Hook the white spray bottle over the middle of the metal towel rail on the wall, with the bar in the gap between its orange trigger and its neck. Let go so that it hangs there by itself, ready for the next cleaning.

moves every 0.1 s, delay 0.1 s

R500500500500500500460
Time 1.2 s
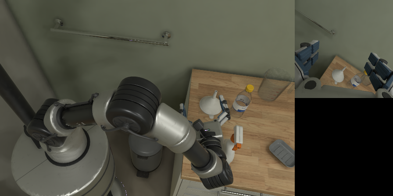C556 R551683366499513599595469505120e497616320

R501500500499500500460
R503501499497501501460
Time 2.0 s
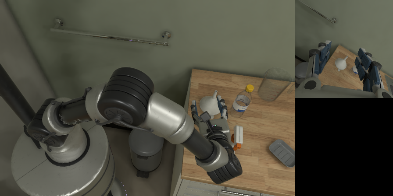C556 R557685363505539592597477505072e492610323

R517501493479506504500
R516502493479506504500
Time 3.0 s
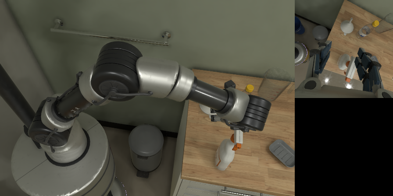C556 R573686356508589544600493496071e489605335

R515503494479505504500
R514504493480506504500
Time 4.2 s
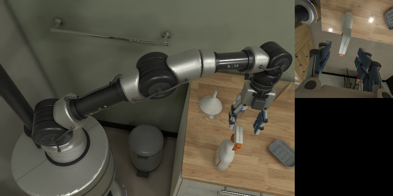C556 R588692349492594467597500477072e511636355

R501502498495501501500
hold
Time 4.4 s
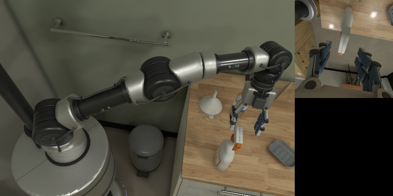C556 R587692349491593464597500476072e513640357

hold
hold
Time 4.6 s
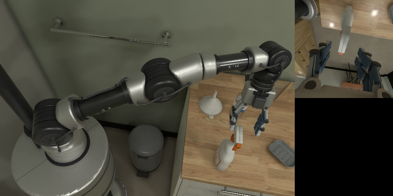C556 R588693349491593464597500476071e513641357

hold
R499503501500500500468
R499508501
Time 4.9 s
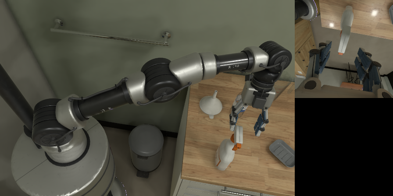C556 R587693349491593464597500476071e513640357

R498516502
R497522502500499500500
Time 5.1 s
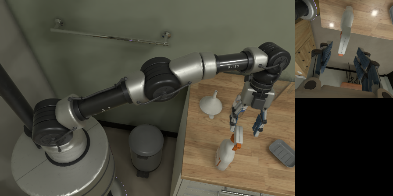C556 R587695349491593464597500476059e512639357

R498526503
R499525503
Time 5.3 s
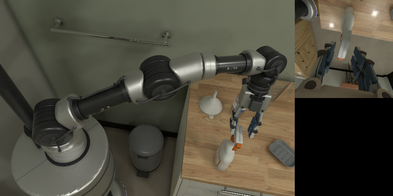C556 R587702350491593463597500477039e512638357

R500520502
R500513501
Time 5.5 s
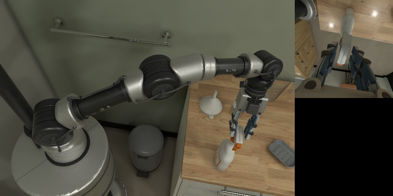C556 R587705350491593463597500477039e512638357

R500506500
R500502500
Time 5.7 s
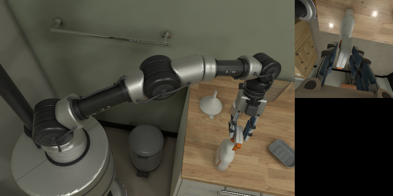C556 R587706350491593464597500477039e512639357

hold
R500500500500500500474
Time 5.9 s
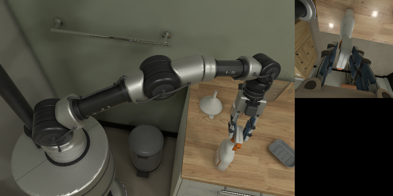C556 R587706350492593464597500477039e512639357

R500500500
hold
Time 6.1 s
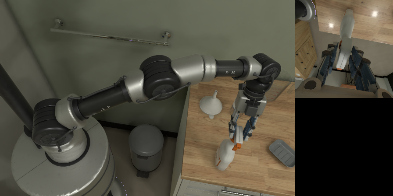C556 R587706350491593464597500477032e512639357

hold
hold
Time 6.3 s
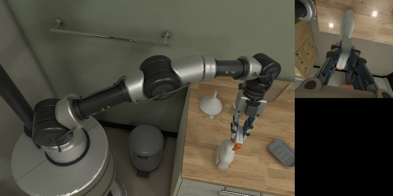C556 R587706350492593464597500477024e512639357

hold
hold
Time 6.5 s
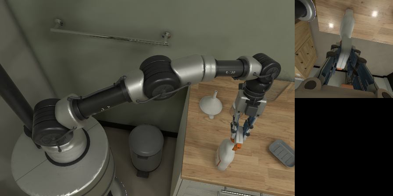C556 R587706350492593464597500477024e512639357

hold
hold
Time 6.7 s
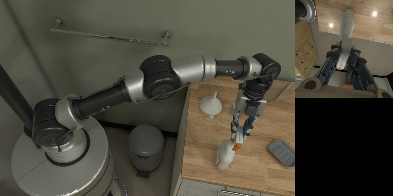C556 R587706350492593464597500477024e512639357

hold
R500499500
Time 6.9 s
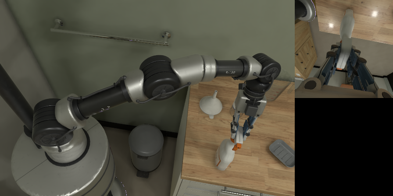C556 R587706350492593464597500477024e512639357

R500495500
R500488500
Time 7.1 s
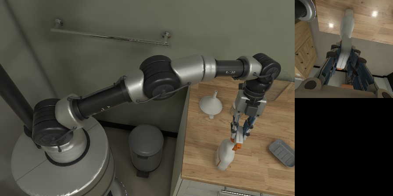C556 R587706350492593464597500477023e512639357

R500476500
R499467500
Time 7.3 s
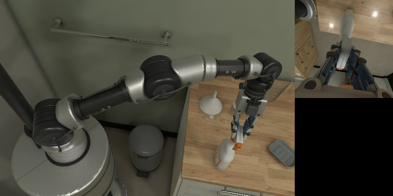C556 R587703350491593464597501477023e512639357

R499466501500500499500
R500475501
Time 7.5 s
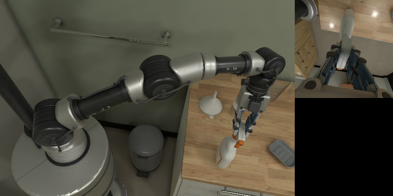C556 R587697350491593464597500477023e512638357

R500486501
hold
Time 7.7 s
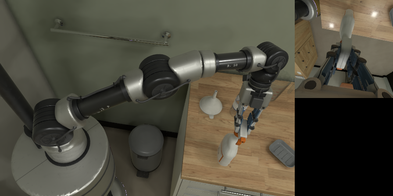C556 R587694351492593464597500477023e512638357

R499497500
R499497500
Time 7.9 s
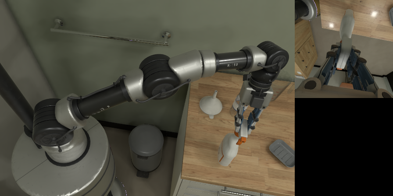C556 R587694351492593464597500477023e512637357

hold
hold
hold
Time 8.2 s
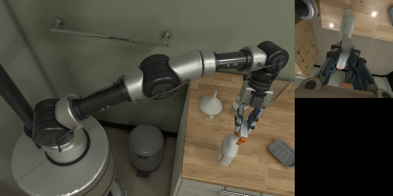C556 R587694350492593464597500477023e512637357

R499497500
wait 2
R497497502500499500500
R496496506500496500500
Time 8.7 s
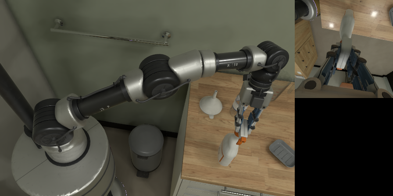C556 R587694350492593464597500477023e511637357

R492495513500493500500
R488494520499489500500
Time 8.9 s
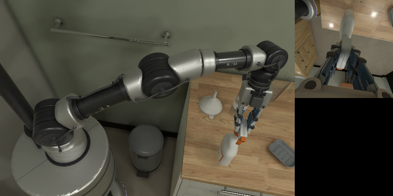C556 R586694352493593464598500480023e509633358

R483493527500485500500
R479491531500482501500
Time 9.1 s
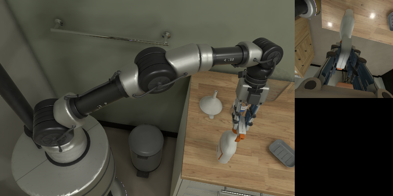C556 R584693356496593463599499488023e505627360

R476491533500480501500
R474492534500479501500
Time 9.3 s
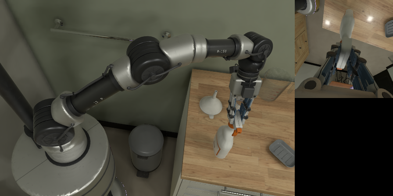C556 R580692362501593463600500500023e500620363

R472493534500479500500
R471493533501479501500
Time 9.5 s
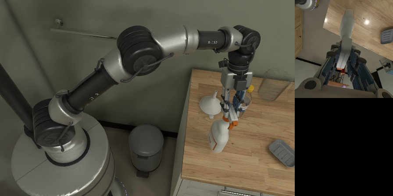C556 R575691368506593463599499515023e494614365

R470494531500479501500
R470494531500479501500
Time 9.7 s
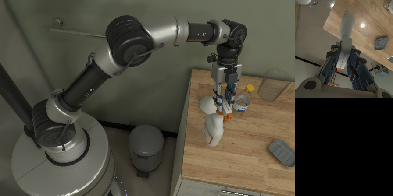C556 R569690375511593465596499529023e488608366

R470495530500480500500
R468495530500480501500
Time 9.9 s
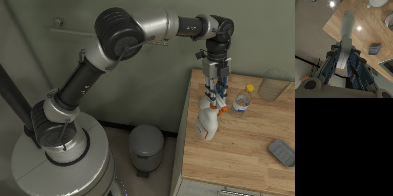C556 R564690381516593466591499542023e482604367

R467496528500479501500
R467496528500479501500
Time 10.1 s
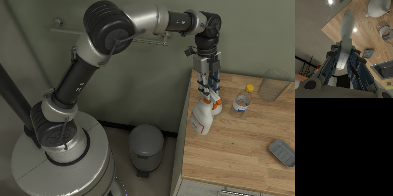C556 R558689386520593469584499554023e476600368

R468496528500479500500
R466496528500479500500
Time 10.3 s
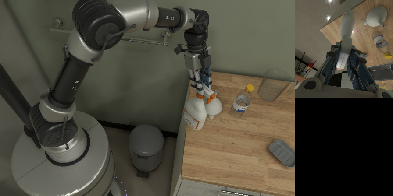C556 R552689392525593473576499566023e471597367

R466497527500479500500
R465498526500479501500
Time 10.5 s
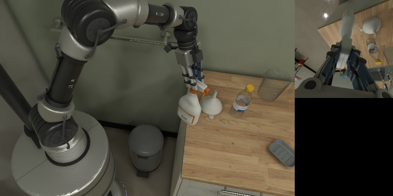C556 R545689397529593476565499576023e465595367

R466498526500479501500
R466498526500479500500
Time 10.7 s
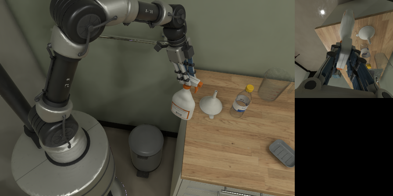C556 R539689402531593481554499584023e461593367

R465498526500479500500
R464499525500479500500
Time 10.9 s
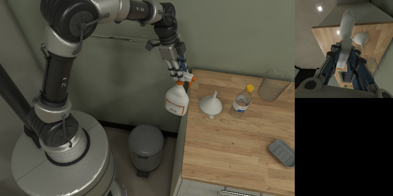C556 R532689407534593486541499591023e457591366

R464499525500479500500
R465500525501479500500
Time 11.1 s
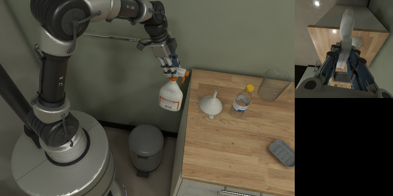C556 R525689412536593491528499596023e453590365

R465499525501479500500
R464500525501479500500
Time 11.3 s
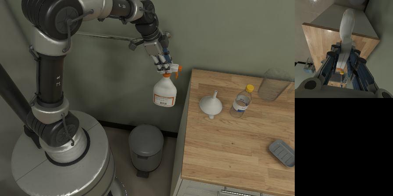C556 R519690417537593496514498599023e450589364

R465500525500479500500
R465500524500479500500
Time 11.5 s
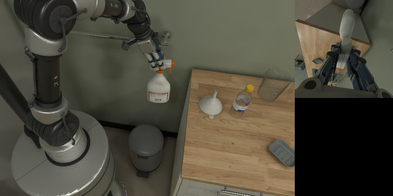C556 R512690422537593502500498600023e447588363

R465500525500479500500
R464500525501479499500
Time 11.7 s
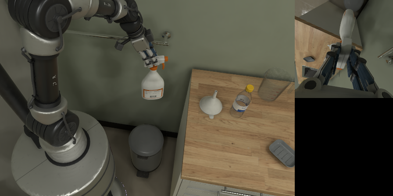C556 R505691427536593507486498599023e445587363

R464501525501479499500
R465501526501479499500
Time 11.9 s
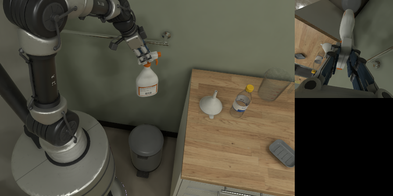C556 R498691432536593512472498596023e443587363

R466501526501479500500
R466501526501479500500
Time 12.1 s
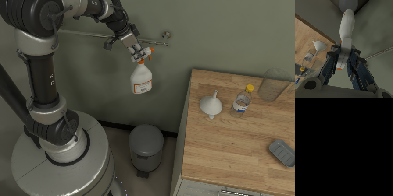C556 R492692437534592518459498591023e441587363

R466501526501479499500
R466502527501479499500
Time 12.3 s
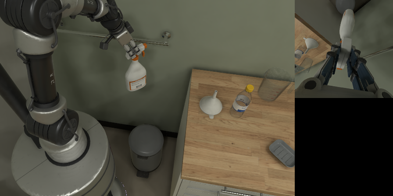C556 R485692442531592523446497584023e440587364

R467502528501479499500
R468501529501479500500
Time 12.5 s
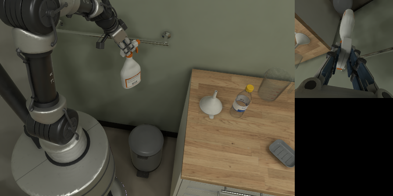C556 R477694449527592528432498573023e439588366

R468501528501479499500
R468501529501479499500
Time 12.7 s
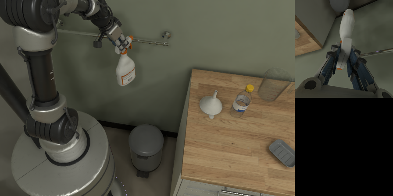C556 R473694453524592531425498566023e439588369

R470502530502479499500
R471502531502479499500
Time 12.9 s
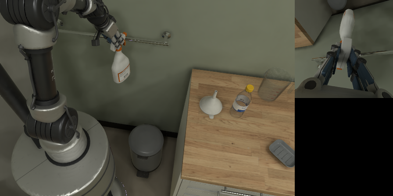C556 R465695460519592535414498551023e438589372

R473502531502479499500
R475501530501480498500
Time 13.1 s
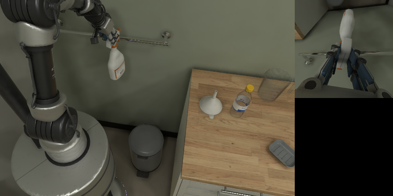C556 R461696465515591538409498542023e438591375

R479500528501483499500
R484500523501486499500
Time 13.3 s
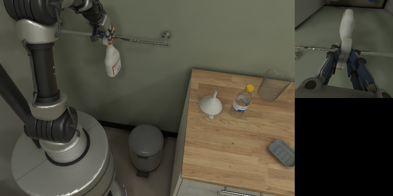C556 R456697471511591539405499530023e438592379

R489500516502491500500
R493499509501494499500
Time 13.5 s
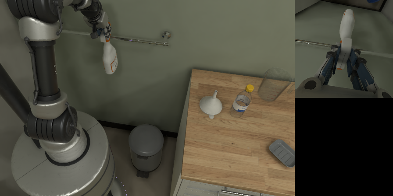C556 R453697475508591540402499521023e438594381

hold
hold
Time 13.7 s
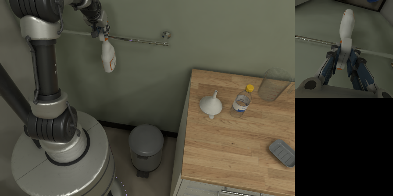C556 R452698477507591541402499518023e437594382

hold
R501497500502500501500
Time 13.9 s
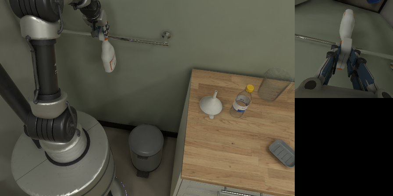C556 R452698477507591541402500517023e437594382

hold
R500498501
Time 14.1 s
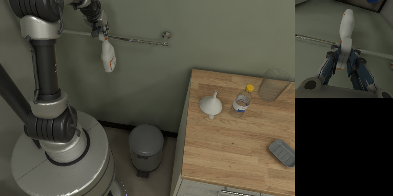C556 R452697477506591542402499517023e438594382

R501499502501500499500
R501502505503500499500
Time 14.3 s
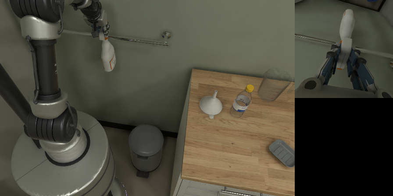C556 R452698477506591542402499517023e438594382

R501507506506501499500
R501511503507501499500
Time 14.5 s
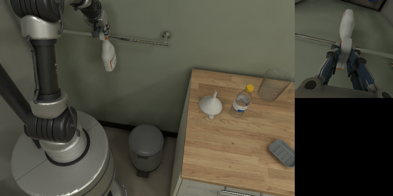C556 R452699479507589546402499518023e438595383

R500512501505500499500
R500510500503500500500
